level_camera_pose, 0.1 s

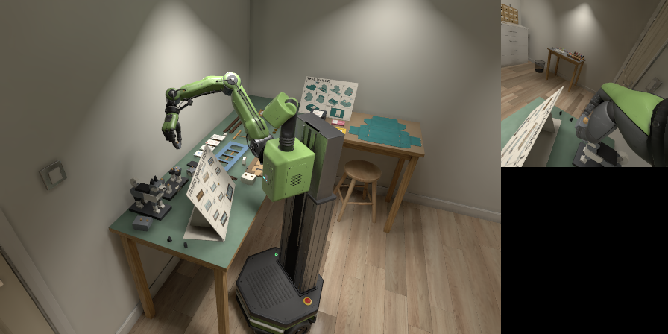R -319 709 1203, 22 96 -19, -25 -13 -96, 9, tips 15 30 124, 16 64 125, 6 45 63, -10 43 56. Base. Camera 1072, 1 57 82, 100 -2 0
R420677551522596481475487404009t500500500i500500500m500500500r500500500 B500500500

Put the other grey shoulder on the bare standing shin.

R420677551522596481475487404000t501507498i501493498 B516500492
